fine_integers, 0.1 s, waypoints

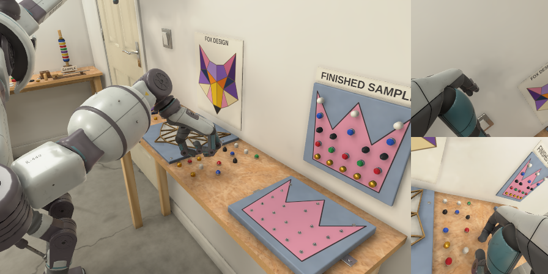R 562 -462 893, 0 0 -100, 85 -53 0, 7, tips 24 39 134, 26 78 135, 8 54 93. L 561 94 1345, 35 4 -94, -94 1 -35, 119, tips 22 14 152, 30 -130 154, 6 -130 154. Base. Camera 249 -1147 1346, 39 80 -46, 89 -45 -3
56163,-46197,89328,-27509,-15163,81,696,2395,3880,13355,2641,7811,13498,835,5421,9313,56143,9364,134486,-20102,20091,-3255,11900,2154,1355,15194,2992,-12966,15358,582,-13017,15446,0,0,0

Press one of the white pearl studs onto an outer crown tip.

56850,-45815,89070,-27768,-14680,81,732,2385,3906,13350,2631,7830,13506,928,5418,9299,56123,9368,134481,-20102,20093,-3263,11900,2153,1355,15194,2992,-12966,15358,582,-13017,15446,-31,-9,0
